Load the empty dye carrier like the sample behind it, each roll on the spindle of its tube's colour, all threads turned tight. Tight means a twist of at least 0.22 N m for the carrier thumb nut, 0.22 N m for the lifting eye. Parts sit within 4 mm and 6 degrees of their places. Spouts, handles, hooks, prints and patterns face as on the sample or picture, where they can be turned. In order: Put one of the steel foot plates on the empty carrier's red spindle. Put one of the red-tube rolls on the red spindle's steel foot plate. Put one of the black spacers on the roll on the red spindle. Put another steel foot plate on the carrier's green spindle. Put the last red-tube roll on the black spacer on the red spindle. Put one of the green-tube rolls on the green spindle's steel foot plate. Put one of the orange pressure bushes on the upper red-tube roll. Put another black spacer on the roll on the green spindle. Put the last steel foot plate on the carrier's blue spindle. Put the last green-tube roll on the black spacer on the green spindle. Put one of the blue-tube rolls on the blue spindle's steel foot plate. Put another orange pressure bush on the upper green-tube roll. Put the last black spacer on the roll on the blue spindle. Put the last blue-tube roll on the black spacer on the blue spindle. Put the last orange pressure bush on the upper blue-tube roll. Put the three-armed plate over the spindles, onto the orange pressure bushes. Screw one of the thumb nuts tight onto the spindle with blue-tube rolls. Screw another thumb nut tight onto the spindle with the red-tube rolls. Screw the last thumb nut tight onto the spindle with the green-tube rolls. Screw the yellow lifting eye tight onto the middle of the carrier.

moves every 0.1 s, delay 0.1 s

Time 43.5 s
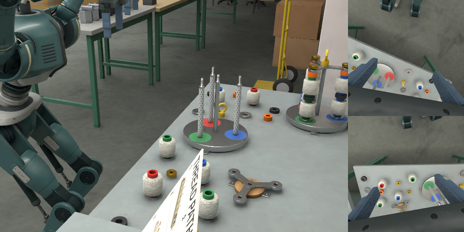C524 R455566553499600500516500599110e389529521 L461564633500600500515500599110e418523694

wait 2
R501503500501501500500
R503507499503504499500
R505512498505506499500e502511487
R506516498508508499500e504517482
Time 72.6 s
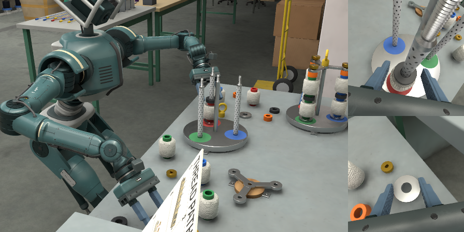C524 R493660454557567453437499422049e390612501 L537641603524566429405500467063e514611716

R513471542500488500500 L495495516
R515473547500486500500 L495492528e487494526
R515474547500486500500 L498492539500500500514e480494535
R514475548500486500500 L512497540e480498533
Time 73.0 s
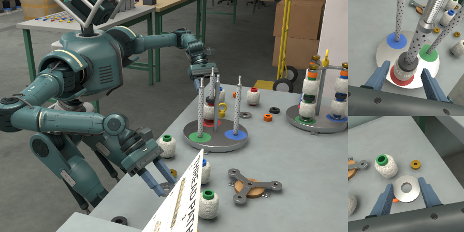C524 R499648473565568465454499411049e388610501 L535638614524566429406500467065e508609727

R515474548501485499500 L529504537
R515475548501486500500 L539507535501500500500
R514474548500486500500 L541507534501499500500
R514474548500486500500e513493498 L541507534e497503505
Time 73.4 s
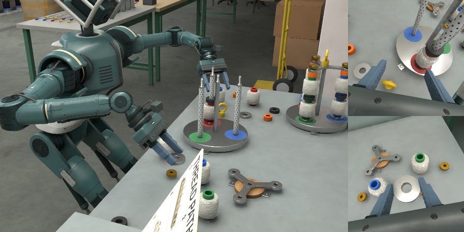C524 R505637495571568480474499404049e391609500 L551640630525567430406500467077e502611735

R514474548500486500500 L541508533500499500500
R514474548500486500500 L542508534
R514475548500485500500 L542508534500499499500
R513475548500485500500 L541507533500499499500
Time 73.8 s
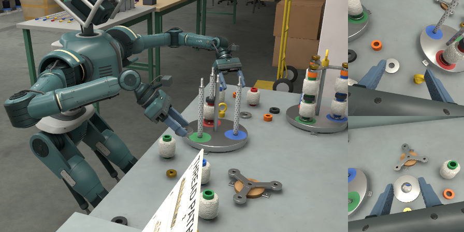C524 R511625516573568496495499400049e400606500 L569643645526567430406500465077e501613736

R513475548501486500500 L540507533
R513474548501487499500 L539507533500499500500
R513474548500486499500e530488504 L538507531
R513474548500486500500e532486506 L529505523
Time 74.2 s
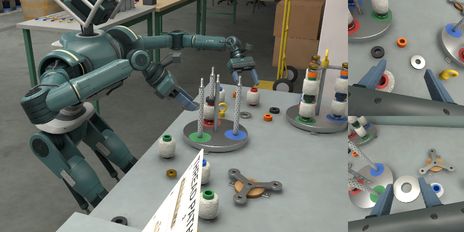C524 R517614537573567512516500401049e413602501 L586647659526567430406500465077e505615731

R513475547500486500500e533486508 L518503515501499499500
R513477549500486500500e533485510 L509502508
R512481550500486500500
R512488549500487500500
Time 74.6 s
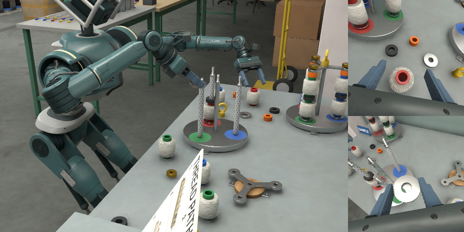C524 R523605558568568527537500407049e427596505 L591647663527567431407501464077e507615728

R512495545501489499500 L500500500
R509500534501493499500
R505502520500496500500
R502502509500498500500
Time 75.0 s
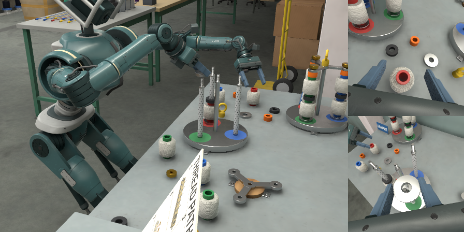C524 R527604574565568535548500412049e437595509 L591648663527567431407501464077e507615729

R500501503
hold
hold
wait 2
R499505499 L500508500
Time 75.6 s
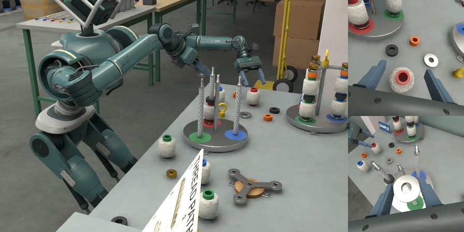C524 R527604574565568536548500412049e438595510 L591647663527567431407501464077e507615729

R499512499 L501517500499500501500
R499520499 L501528500
R500526499 L500534500500499500500
R500534500 L500529500
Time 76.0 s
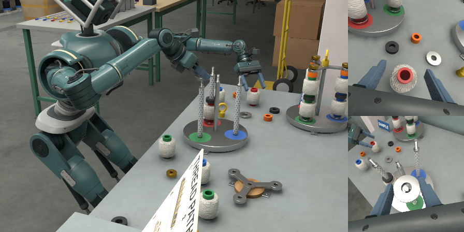C524 R526611574565568536548500412049e436599508 L592657663527567431407500464077e507620728

R499539500 L500519500500500500460
R500546499500500500500 L500510500500500500460
R500547500e494519496 L500503500500500500460
R500550500e494517496 L500500500500500500460
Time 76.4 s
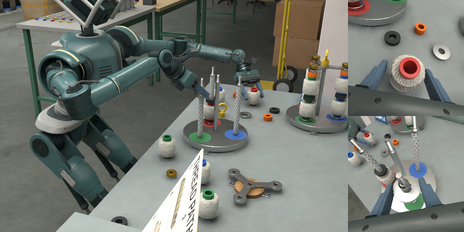C524 R526629574565567536548500412049e434607506 L592664663527567431407500463063e507622727

R500550500 L500500500500500500460e501498500
R499550499 L500500500500500500490e500495501
R499548499 L500499500500500500490e501496500
R500540500 L500492500500500500490e499498501
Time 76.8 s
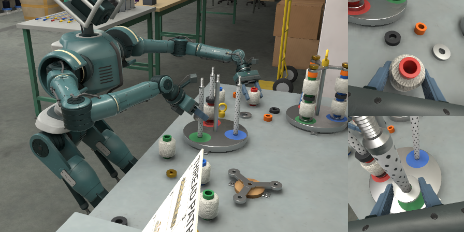C524 R526651574565567536549500413049e432616506 L592664663527567431407500463057e507620728

R500531500 L499483499e500494502
R499521500 L495469495
R500513500500500500523 L490459489
R500507500 L482458480500501500500
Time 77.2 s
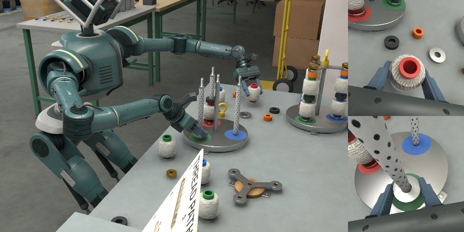C524 R526663574565567536549500413049e432620506 L590654661527567431407500463057e506616730

L476462473
L474465470500501500500
R499499499 L473465469
R495495497 L473466469
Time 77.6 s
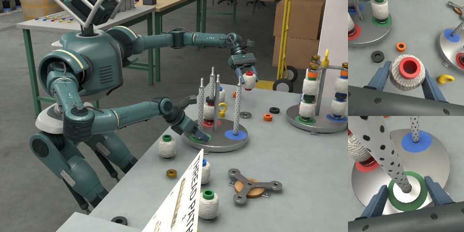C524 R526664574565567536549500413072e432621506 L580638650527567431407500464057e505610731

R488488494 L473465469500501500500
R479478488 L473465470
R471471482500499500504 L473465469499501500500
R465474475500498500500 L473465469
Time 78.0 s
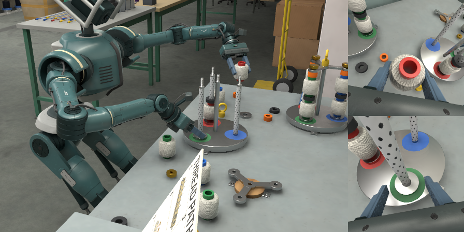C524 R519657570565567536548500413072e422616503 L568622637526567430406500465057e507605729

R463480470500496500500 L474465469500501500500
R464487467500495500500 L474465470e508481484
R467491468500495500500 L474466470500501500500e507479483
R474494475500496500500 L472468468e507480481
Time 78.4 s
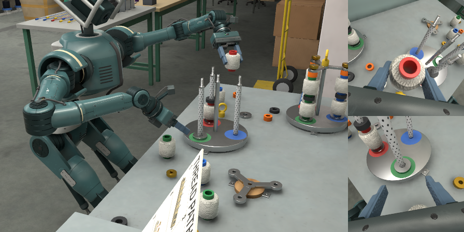C524 R503649557563567539553500415076e400612500 L556607623526567430406500466057e510597722

R484497484500497501500 L471472466500501500500e507480478
R493499492 L469480464
L470489465499501500500
L477496474
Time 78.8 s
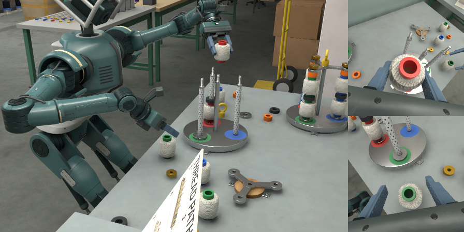C524 R497648551561567542556500417076e394611500 L543597608525567430406500467057e513589712

L485501483
L493501492
L498500498
hold
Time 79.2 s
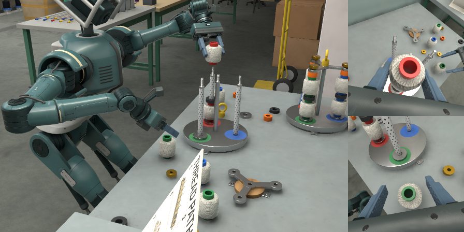C524 R497648551561568542556500417076e394611500 L537597602524566429405500467057e514588709

hold
R500508500 L501505499501500501500
R499517500501500499500 L501512499
R499529500 L501519499501500500500
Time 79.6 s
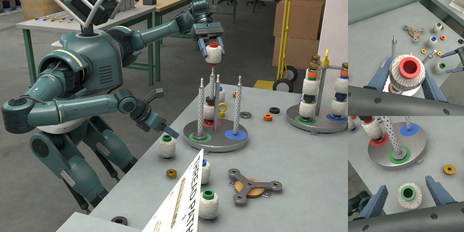C524 R497650551561567542556500417076e394611500 L538598601524567430405499467057e514589709

R499535500 L500524500
R500529500 L500530500
R500519500500500500460 L500535500
R500510501500500500460 L500540500e500514508
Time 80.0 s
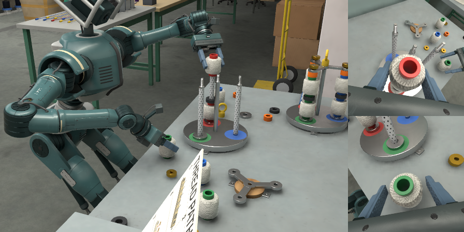C524 R497664551562566542556501417073e394615500 L538612601524567430405500467057e515595711

R500504500500500500460 L500543500
R500501500500500501460 L500537500
R500500500500500501460 L500529500
R500500499500500500490 L500519500
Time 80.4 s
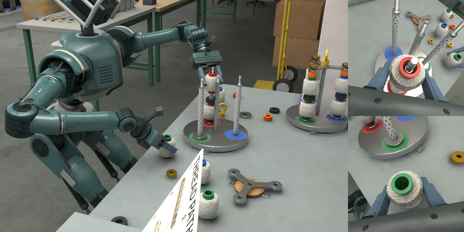C524 R497665551561567542556501417057e395615500 L538628602524567430405500468057e515601714

R500499499500500500490 L500512499500500500520
R500493500500500500490 L500506499
R500484500 L500503500
R502470502
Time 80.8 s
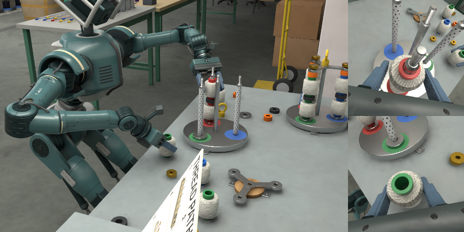C524 R497661551561567542556501417056e394614500 L538631601524567430405500468076e515603714

R505458504 L500500502
R510453508500501500500 L498498507
R513453511e520490498 L494495516
R515453513500501500500e525488498 L490490530
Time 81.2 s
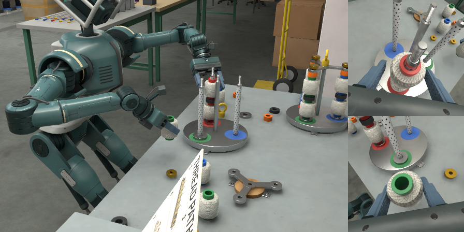C524 R501642554561567542555501417056e399611500 L536630605524567430405500468077e513602717

R516454513500502500500e527486501 L487487541500500500478
R516454513 L490489548500499500500
R516453513500502499500 L497494551500498500500
R516453513 L510501550500496500500
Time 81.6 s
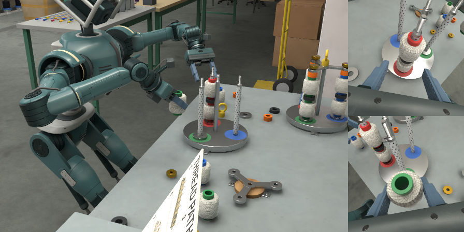C524 R508622560563567540553501415056e411604500 L533626625526567430406500466058e502603735

R517454513500502500500 L521509546501493501500
R519455514 L529513544501492501500
R522459517500502500500 L532515543500492500500
R527469522500502499500e535478516 L533515543500491500500
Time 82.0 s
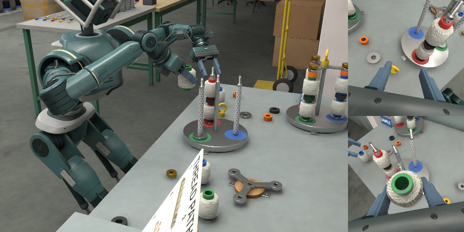C524 R517602566563567538551501414056e426596504 L544630644533567433410500456055e491607746

R530480524500502499500e534480518 L532515543500491500500
R524491519 L532515543500492500500
R516499513500501500500 L531515543500492500500
R508501506 L531515542501491500500
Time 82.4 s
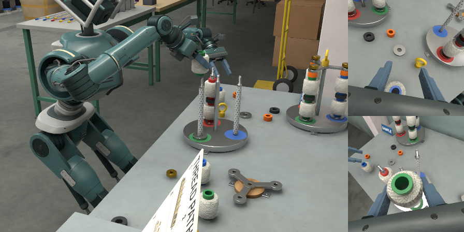C524 R527597574564567537549501413056e438590511 L558637663541567438417499445055e484608751

L531515542500491499500
L531516543500492499500
L530517542500492500500
L526526535500493500500
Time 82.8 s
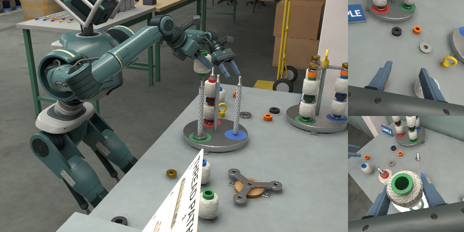C524 R528597575564567537549501413056e438590511 L572644682548567444424500435055e481609752

L519533525501495500500
L510531513501497500500
L503522504
L500511501500499500500
